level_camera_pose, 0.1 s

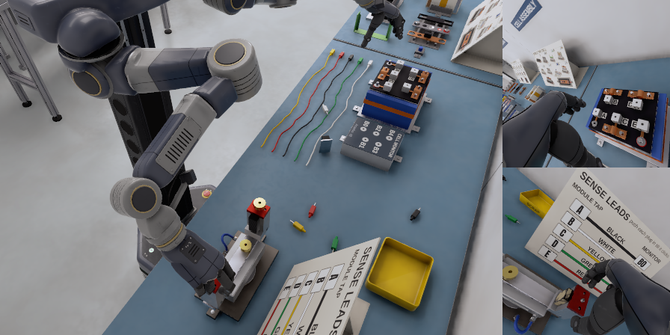R -87 734 338, 0 100 0, 87 0 -50, 55, tips 15 11 124, 24 82 125, 6 82 125, -10 40 66, -22 39 60. L 392 670 1072, 7 100 -4, -95 6 -30, 96, tips 15 12 123, 21 -106 124, 4 -106 125, -13 -107 122, -28 -104 102. Base. Camera 902, 0 76 64, 100 1 0
R478684334500600500587500450055t500500500i500500500m500500500r500500500l500500500 L598668518507600496405506470096t500500500i500500500m500500500r500500500l500500500 B500500500

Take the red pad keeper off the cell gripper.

R478686334500600500587500450055
